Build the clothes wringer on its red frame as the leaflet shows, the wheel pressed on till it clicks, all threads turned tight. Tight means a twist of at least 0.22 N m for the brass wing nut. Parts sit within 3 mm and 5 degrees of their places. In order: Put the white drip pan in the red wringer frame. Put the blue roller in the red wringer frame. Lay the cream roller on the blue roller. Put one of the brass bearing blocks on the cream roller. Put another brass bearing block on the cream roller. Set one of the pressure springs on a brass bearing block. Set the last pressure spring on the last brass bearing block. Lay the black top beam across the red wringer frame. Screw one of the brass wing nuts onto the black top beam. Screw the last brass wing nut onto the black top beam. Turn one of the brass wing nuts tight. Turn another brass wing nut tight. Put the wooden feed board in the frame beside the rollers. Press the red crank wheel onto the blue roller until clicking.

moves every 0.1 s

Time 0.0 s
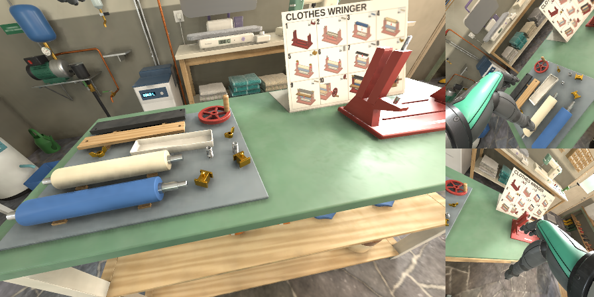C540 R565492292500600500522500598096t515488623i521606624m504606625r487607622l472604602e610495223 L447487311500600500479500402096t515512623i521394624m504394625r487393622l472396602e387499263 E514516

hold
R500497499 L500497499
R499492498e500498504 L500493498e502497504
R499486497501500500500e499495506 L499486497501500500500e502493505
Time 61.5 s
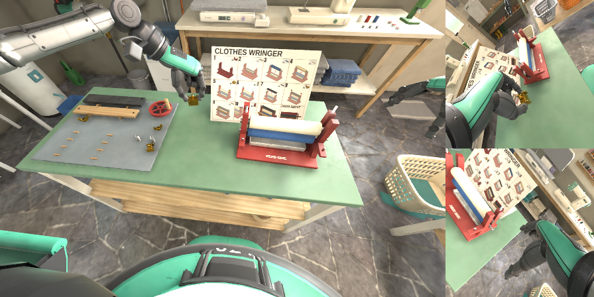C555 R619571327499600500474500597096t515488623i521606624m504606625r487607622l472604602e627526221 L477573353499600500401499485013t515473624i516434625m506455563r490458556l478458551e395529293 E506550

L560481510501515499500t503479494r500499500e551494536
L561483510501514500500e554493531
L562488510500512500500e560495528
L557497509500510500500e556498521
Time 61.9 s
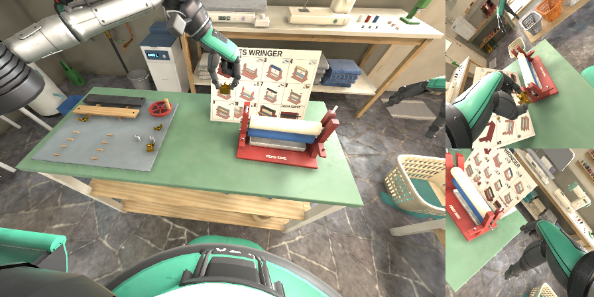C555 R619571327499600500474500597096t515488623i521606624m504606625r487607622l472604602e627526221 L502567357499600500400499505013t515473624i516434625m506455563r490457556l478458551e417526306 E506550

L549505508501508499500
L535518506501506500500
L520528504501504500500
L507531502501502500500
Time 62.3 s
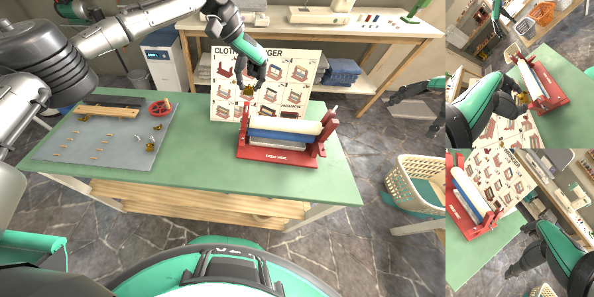C555 R619571327499600500474500597096t515488623i521606624m504606625r487607622l472604602e626526221 L517572360498600500401499514013t515473624i516434625m506455563r490457556l478458551e433529310 E506550

L501527501501501499500
L500517500
L500508500
L500501500
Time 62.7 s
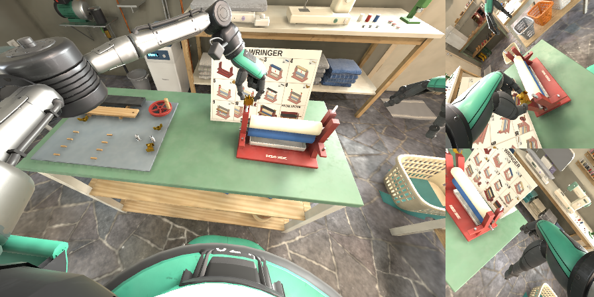C555 R619571327499600500474500597096t515488623i521606624m504606625r487607622l472604602e627526221 L518580360499600501401499515013t515473624i516434625m506455563r490457556l478458551e434533310 E506550

Lt504479493i502521493
hold
L499500499
L498501497501499500500
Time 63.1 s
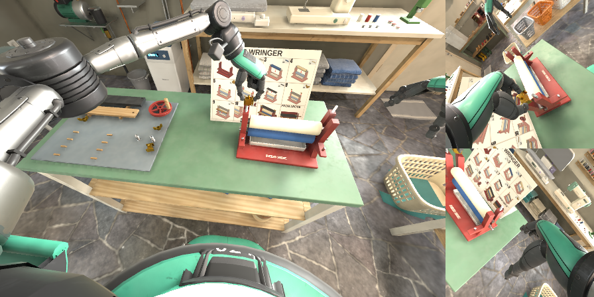C555 R619571327499600500474500597096t515488623i521606624m504606625r487607622l472604602e626526221 L518581360499600501401499515013t517473624i515434625m506455563r490457556l478458551e434533310 E506550

L497503495501498500500
L497506496
L498508498t500480494e497500499
L499509500
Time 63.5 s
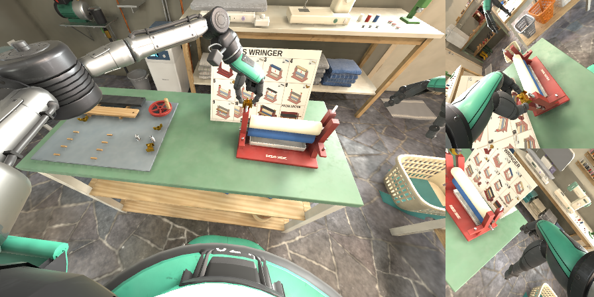C555 R619571327499600500474500597096t515488623i521606624m504606625r487607622l472604602e627526221 L517583359499600502401499513013t518473624i515434625m506455563r490457556l478458551e431534310 E506550

L500507500
L500509499
L500507500
L500505500
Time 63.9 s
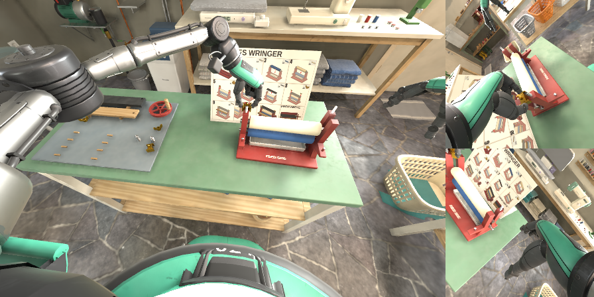C555 R619571328499600500474500597096t515488623i521606624m504606625r487607622l472604602e626526221 L517587359499600502401499514013t516473624i515434625m506455563r490457556l478458551e431535310 E506550

hold
hold
hold
L500505500
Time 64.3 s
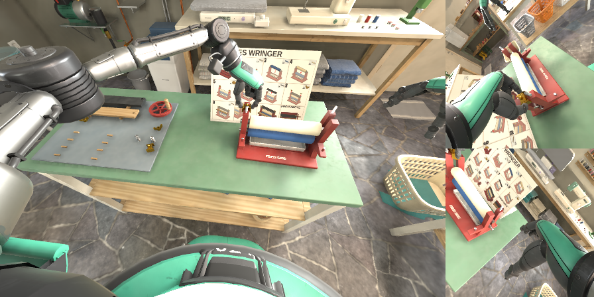C555 R619571328499600500474500597096t515488623i521606624m504606625r487607622l472604602e626526221 L517587359499600502401499514013t516473624i515434625m506455563r490457556l478458551e431535310 E506550

L500511500500501500500
L500515500
L501514500
L501512501500501500500
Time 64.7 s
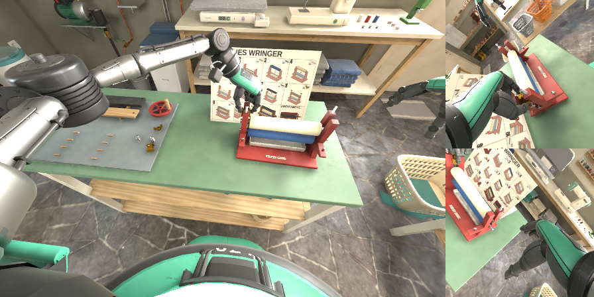C555 R619571327499600500474500597096t515488623i521606624m504606625r487607622l472604602e627526221 L517593359499600501401499515013t516473624i515434625m506455563r490457556l478458551e432538310 E506550

L500511500t501484495i503516495
L500508500t500494499i501505499
Lt500501500i500499500
L500501500t500501500i499499500
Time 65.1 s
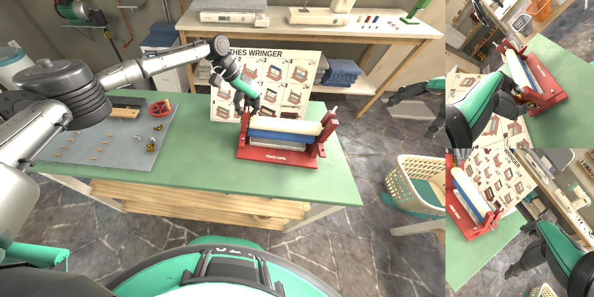C555 R619571327499600500474500597096t515488623i521606624m504606625r487607622l472604602e626526221 L517596359499600501401499516016t516475625i516433625m506455563r490457556l478458551e433540310 E506550

L500500500t500501500i499498500
Lt500502500i500497500
Lt500505500i500494500m500500502r500501501l500501501
Li500493500m500501506r500500503
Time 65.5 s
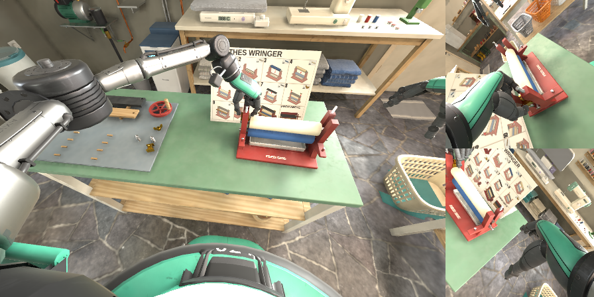C555 R619571328499600500474500597096t515488623i521606624m504606625r487607622l472604602e626526221 L517596359499600501401499515020t516478625i515429625m506455564r490458557l478459551e433540310 E506550

Li500494500r500501504l500501504
Li500495500m500500506r500503504l501501504
L500494500m500500506r500502506l501501506
L500483500m500500505
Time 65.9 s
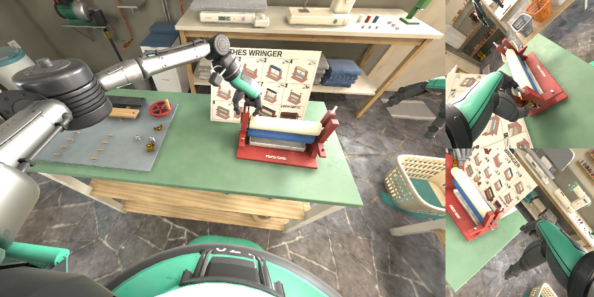C555 R619571327499600500474500597096t515488623i521606624m504606625r487607622l472604602e626526221 L517594359499600501401499516025t516480624i515423625m506456572r490460563l479461557e433540310 E506550

L500469500i500502500l500500503e499484503
L501460500t499500500i500503500r500500502l500500502e498479502
L500461500i500503500m500500501
L500470500
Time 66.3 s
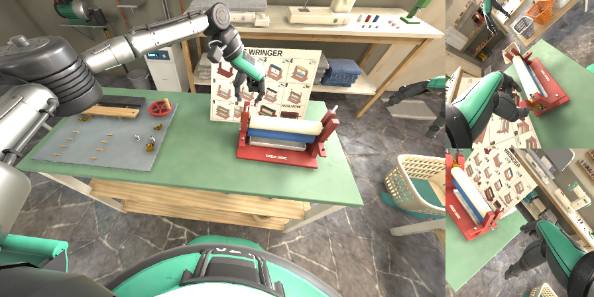C555 R619571327499600500474500597096t515488623i521606624m504606625r487607622l472604602e626526221 L517580359499600502401499515024t515480624i515426625m506456574r490460566l478461559e432532310 E506550

L500482500t500499500
L500492500
hold
hold
B500500499
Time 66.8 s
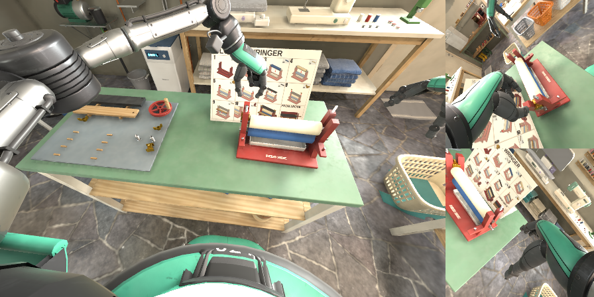C555 R619571327499600500474500597096t515488623i521606624m504606625r487607622l472604602e626526221 L517576359499600501401499515023t515480625i515426625m506456574r490460566l478461559e432531310 E506550

B502499490
B506499473
B511498454
B513497441
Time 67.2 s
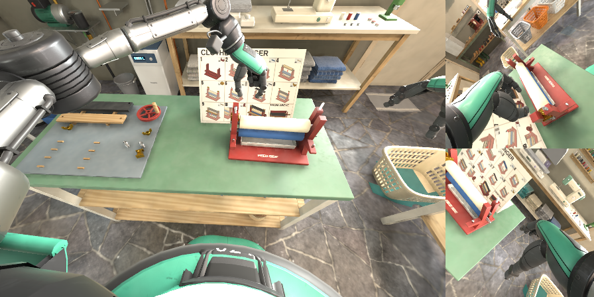C555 R619570327499600500475500597096t515488623i521606624m504606625r487607622l472604602e627526223 L518576359500600502401499515023t515480625i515426625m506456574r490460566l478461559e430531309 E506550

B515496435
B514496435
B513497443
B509498457
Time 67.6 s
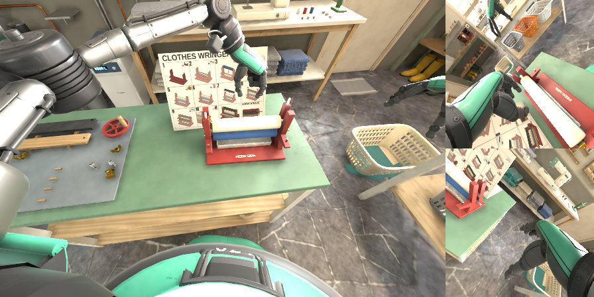C555 R619571327499600500474500597096t515488623i521606624m504606625r487607622l472604602e626526222 L517577359499600501401499515023t515480625i515426625m506456574r490460566l478461559e430531309 E506550

B505499476
hold
hold
hold
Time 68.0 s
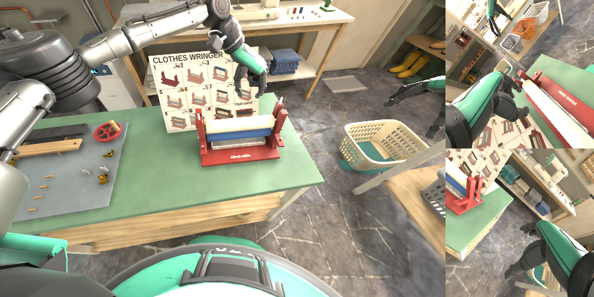C555 R619571327499600500474500597096t515488623i521606624m504606625r487607622l472604602e627526221 L517576359499600501401499515023t515480625i515426625m506456574r490460566l478461559e432531310 E506550

hold
hold
L495490498501501500500
L487480495501503500500
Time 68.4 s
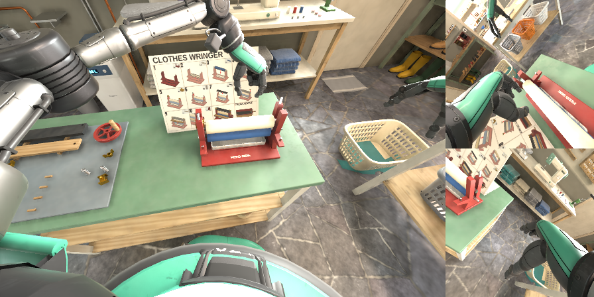C555 R619571327499600500474500597096t515488623i521606624m504606625r487607622l472604602e626526221 L516574358499600502401499516023t515480625i515426625m506456574r490460566l478461559e431530310 E506550

L472478489502504499500
L458486483502506499500
L445497480503508499500e447501482
L440505478504510499500e445504477
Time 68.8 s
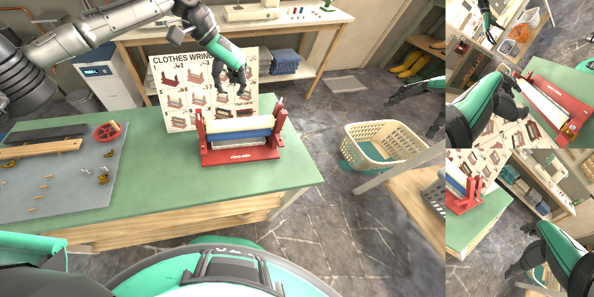C555 R619571327499600500474500597096t515488623i521606624m504606625r487607622l472604602e626526221 L499570352501600506403499525023t515480625i515426625m506456574r490460566l478461559e416529306 E506550

L438512476504511499500e445507471
L439515475504512499500e450510468
L439517476505513498500e454509464
L439519477505513498500e458508462
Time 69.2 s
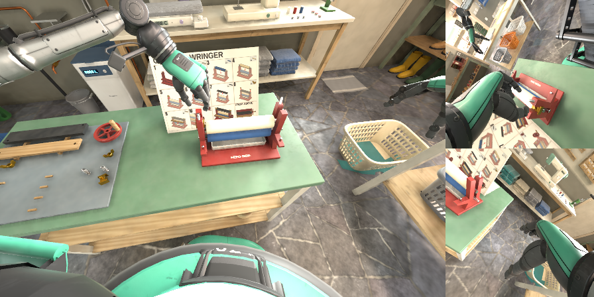C555 R619571327499600500475500597096t515488623i521606624m504606625r487607622l472604602e626526221 L475576343505599514409499540023t515480625i515426625m506456574r490460566l478461559e395532293 E506550

L439521477505513498500e462506460
L439522477504514498500e467504460
L440522477504515497500e470501457
L440523477504515497500
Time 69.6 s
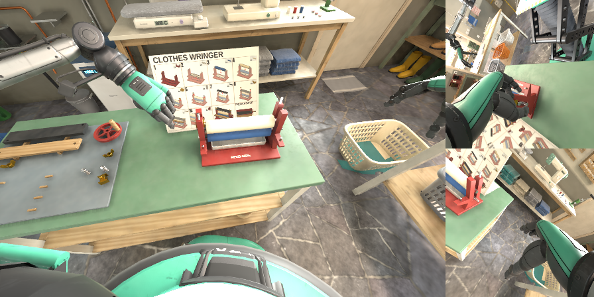C555 R619571327499600500474500597096t515488623i521606624m504606625r487607622l472604602e626526221 L451584334512597519418499557023t515480625i515426625m506456574r490460566l478461559e381534276 E506550

L440524477505514496500
L440525478504514496500
L440525478504514496500
L441525479504514497500
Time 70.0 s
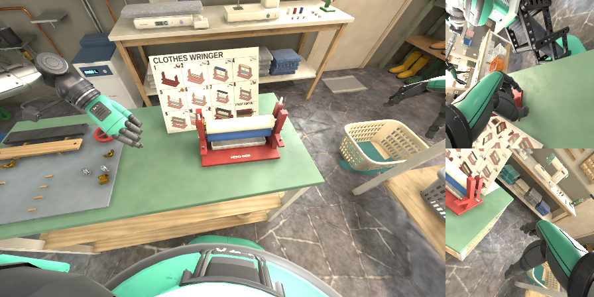C555 R619571327499600500474500597096t515488623i521606624m504606625r487607622l472604602e627526221 L428593325522595522430499572023t515480625i515426625m506456574r490460566l478461559e374533261 E506550

L442526479503513497500
L443527479503512497500
L443529480503511496500
L445530481502510497500
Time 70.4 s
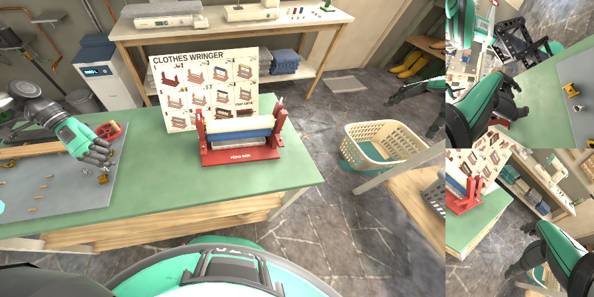C555 R619571327499600500474500597096t515488623i521606624m504606625r487607622l472604602e626526221 L405604316531593522443499582023t515480625i515426625m506456574r490460566l478461559e371531252 E506550

L451531483501509497500
L459529485501507498500
L472526490501505499500
L484520494
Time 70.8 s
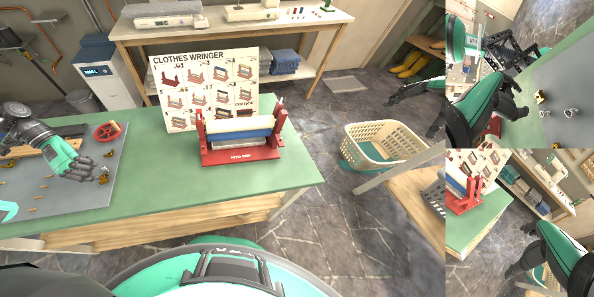C555 R619571327499600500474500597096t515488623i521606624m504606625r487607622l472604602e627526221 L391615311536591520450500587023t515480625i515426625m506456574r490460566l478461559e372532252 E506550

L494512498
hold
L500500500
hold
hold
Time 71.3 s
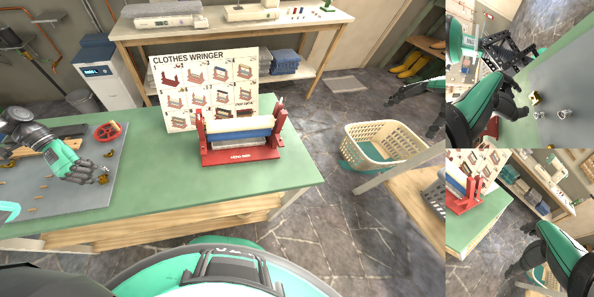C555 R619571327499600500474500597096t515488623i521606624m504606625r487607622l472604602e626526221 L390617310535592520451500587023t515480625i515426625m506456574r490460566l478461559e372533253 E506550

L499506499501501500500
L499513499
L499518499
L500518499
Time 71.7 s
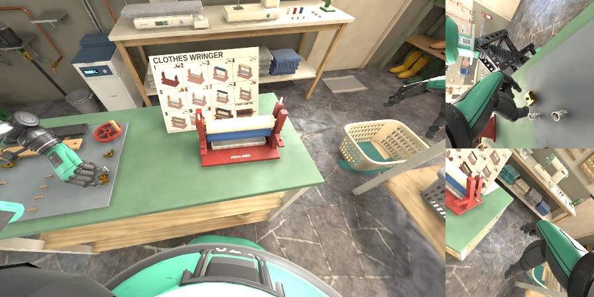C555 R619571327499600500474500597096t515488623i521606624m504606625r487607622l472604602e626526221 L389622310535591521451499587023t515480625i515426625m506456574r490460566l478461559e372534254 E506550

L500515500
L500512500e502507503
L500508499t500495500i500504500e501508500
L500505498e500508499
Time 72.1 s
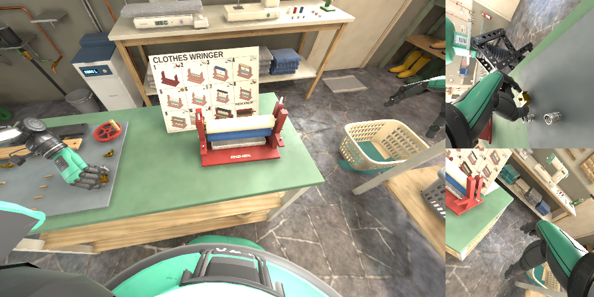C555 R619571327499600500474500597096t515488623i521606624m504606625r487607622l472604602e626525221 L389627309535591520452499587020t515477625i515428625m506456574r490460566l478461559e373536255 E506550

Lt500495500i500504500e500505498
Lt500500499i500504500
L500500500t500501500i500504500
Li500504500
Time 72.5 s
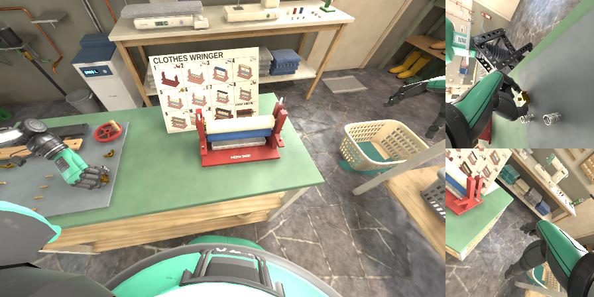C555 R619571327499600500474500597096t515488623i521606624m504606625r487607622l472604602e627526221 L389627310535591521452499587017t515476624i515432625m506456574r490460566l478461559e373538255 E506550

Lt500497499i500503499
Lt501488497i501510497m500500498r500500498l500500498
Lt502480495i503517495m500500497r500500497
Lt502480495i503519494m500500497l501500497
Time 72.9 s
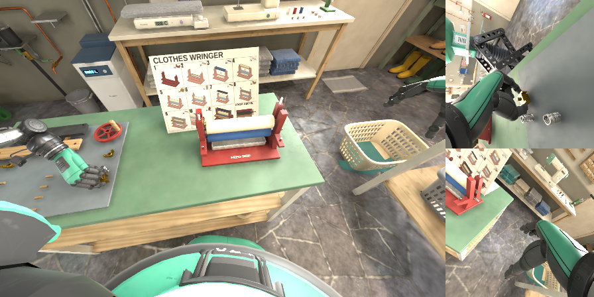C555 R619571327499600500474500597096t515488623i521606624m504606625r487607622l472604602e627526221 L389627310535591521452499587013t515473624i516434625m506456572r490460563l478461558e373538255 E506550

Lt501480495m500500497r500500497
L500498500i502520493m500500497r500500497l501499498
L500487500m500500497l501499498
L501473501t502481494m500500497r500500497l500500498
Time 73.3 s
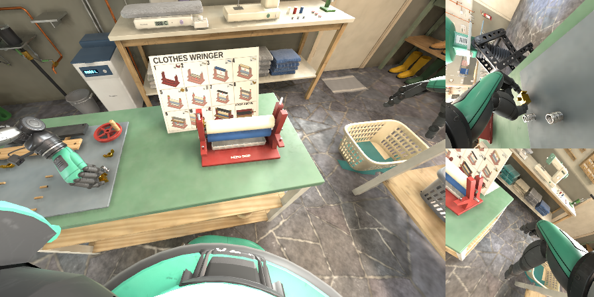C555 R619571327499600500474500597096t515488623i521606624m504606625r487607622l472604602e627526221 L389624310535591521451499587013t515473624i516434625m506456568r490460560l479460555e373537254 E506550

L505459501500498500500m500500497l500500498
L512453502500496499500
L524451506500494499500m500500497r500499498l500499498
L536453510500493500500
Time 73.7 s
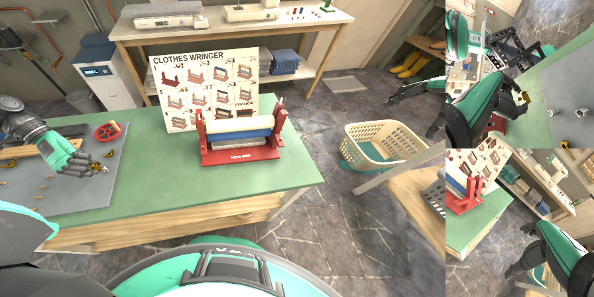C555 R619571327499600500474500597096t515488623i521606624m504606625r487607622l472604602e627526221 L396606312534591523446498584013t515473624i516434625m506456565r490459558l479459553e371528250 E506550

L547457513499491500500
L553462514499490499500m500499498r499499499l500499499
L557468515500489499500
L558471515500488499500
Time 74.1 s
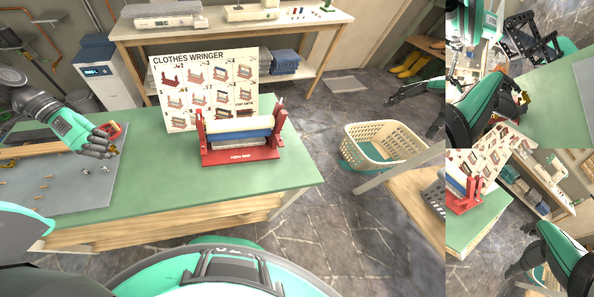C555 R619571327499600500474500597096t515488623i521606624m504606625r487607622l472604602e627526221 L417592318529592528435498576013t515473624i516434625m506455563r490458557l478458551e371525248 E506550

L559475515500487499500r500499499
L560476516501486499500
L561479517501485499500
L561479517501485499500
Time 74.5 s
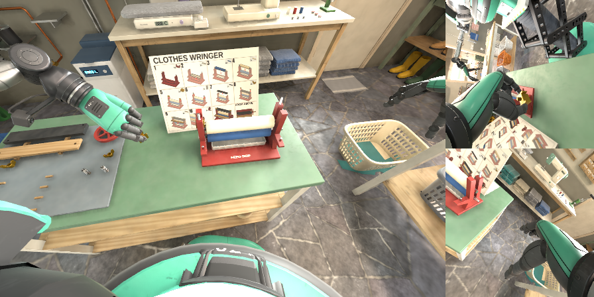C555 R619571327499600500474500597096t515488623i521606624m504606625r487607622l472604602e626526221 L441583325524591533421498561013t515473624i516434625m506455563r490458556l478458551e372530254 E506550

L562481517500485499500e510527530
L563482518500484499500e514526535
L564483519501484499500
L564484518501485499500
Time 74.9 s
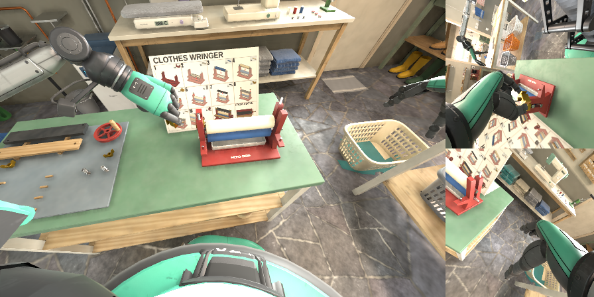C555 R619571327499600500474500597096t515488623i521606624m504606625r487607622l472604602e627526221 L465576332516591538410498543013t515473624i516434625m506455563r490458556l478458551e378541268 E506550

L565485518501485499500
L565485518501485499500
L565485519501485499500
L565486518501485500500
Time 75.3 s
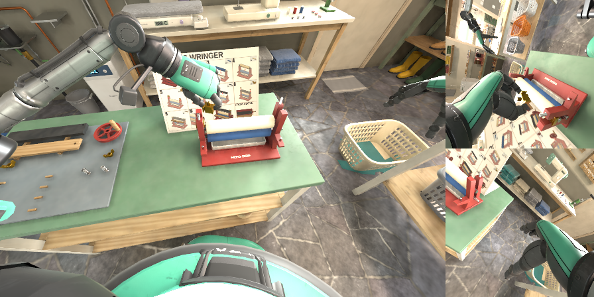C555 R619571327499600500475500597096t515488623i521606624m504606625r487607622l472604602e627526221 L491570340509591540403499524013t515473624i516434625m506455563r490458556l478458551e393549287 E506550

L566488518501485500500e552499543
L566489518501486500500
L566491519501487499500
L566492519501488499500
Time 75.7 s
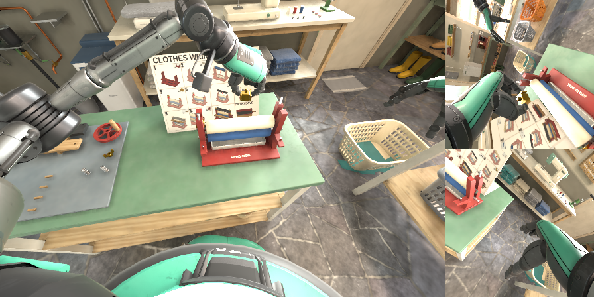C555 R619571327499600500474500597096t515488623i521606624m504606625r487607622l472604602e626526221 L516566347501591541400499505013t515473624i516434625m506455563r490458556l478458551e415547303 E506550

L566496518501489500500
L564500518502490500500
L559508516502491500500
L550516514502493499500
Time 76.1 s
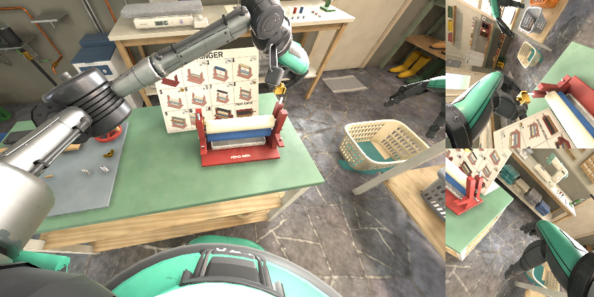C555 R619571327499600500475500597096t515488623i521606624m504606625r487607622l472604602e626526221 L540567354495591541400498492013t515473624i516434625m506455563r490458556l478458551e439544309 E506550

L534526509501495499500
L518532506501497500500
L507532503
L502525501
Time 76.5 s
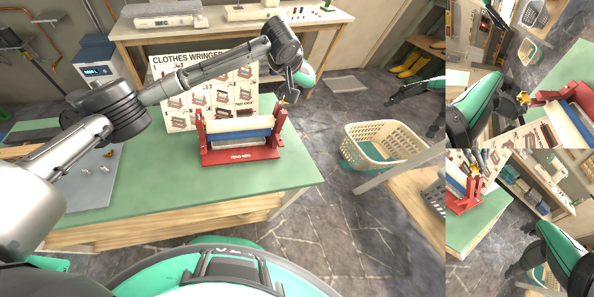C555 R619571327499600500474500597096t515488623i521606624m504606625r487607622l472604602e626526221 L547578356494591542401499488013t515473624i516434625m506455563r490458556l478458551e449548308 E506550

L500514499
hold
hold
L500500500
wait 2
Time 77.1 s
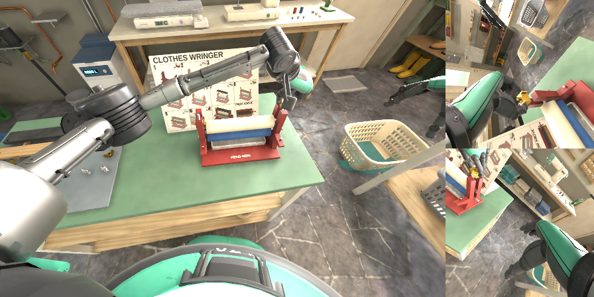C555 R619571327499600500474500597096t515488623i521606624m504606625r487607622l472604602e626526221 L547581356494591542401499488013t515473624i516434625m506455563r490458556l478458551e448550308 E506550

L499501502500500498500
L498502504500500497500
L497505504e495501500
L498507501499500499500
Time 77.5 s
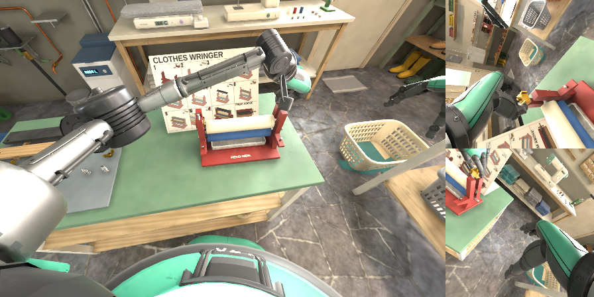C555 R619571327499600500474500597096t515488623i521606624m504606625r487607622l472604602e626526221 L547582357496591542401501488013t515473624i516434625m506455563r490458556l478458551e447551308 E506550

L499508500
L500508500
L500507500
L500507499
